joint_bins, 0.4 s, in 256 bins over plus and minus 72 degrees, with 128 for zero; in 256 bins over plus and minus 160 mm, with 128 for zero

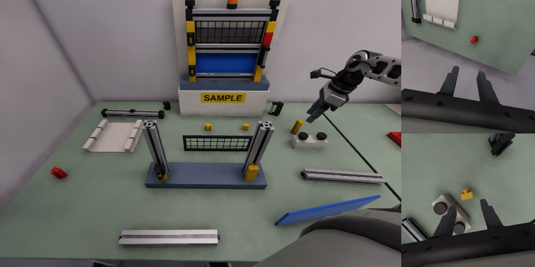R joints 88 85 -98 65 -76 75 -62, 390 -608 106, 16 13 -98, 64 -77 0, 48. L joints 112 70 -101 107 -94 78 -75, 487 340 244, 40 0 -92, -85 39 -37, 37. Torso joints 403. Base. Head -22 45. Camera 115 -31 478, 65 -27 -71, -38 -92 0

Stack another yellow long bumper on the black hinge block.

126 127 127 127 129 126 127 111 128 128 128 128 128 128 128 85 128 128 128 128 128 128
